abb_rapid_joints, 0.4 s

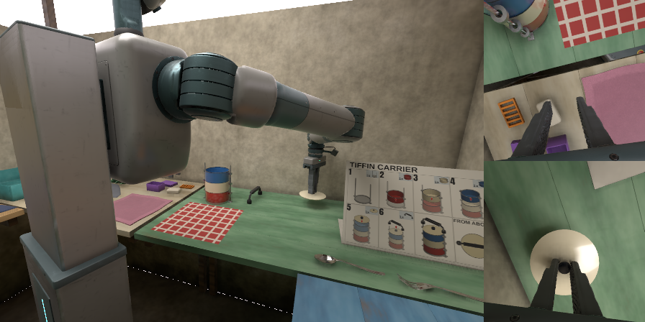R joints 79 28 -93 63 85 -78 -44, 748 -253 79, 1 -1 -100, -98 19 -1, 20. L joints 77 70 -92 132 -103 82 -15, 422 349 127, 0 0 -100, -98 -20 0, 42. Torso joints 745. Base. Camera -256 -551 437, 80 57 -22, 58 -81 2
T_ROB_R: MoveAbsJ [79.5,28.4,-92.9,62.8,84.7,-78.4,-43.9], vmax, fine, tool0;
T_ROB_R: g_MoveTo 20.2;
T_ROB_L: MoveAbsJ [76.7,70.1,-92.0,132.2,-103.3,82.3,-15.4], vmax, fine, tool0;
T_ROB_L: g_MoveTo 42.4;
Set_torso [744.5];
Set_base [0.0,0.0,0.0];

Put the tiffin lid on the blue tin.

T_ROB_R: MoveAbsJ [84.2,27.6,-91.4,77.5,85.7,-84.9,-29.0], vmax, fine, tool0;
T_ROB_R: g_MoveTo 0.0;
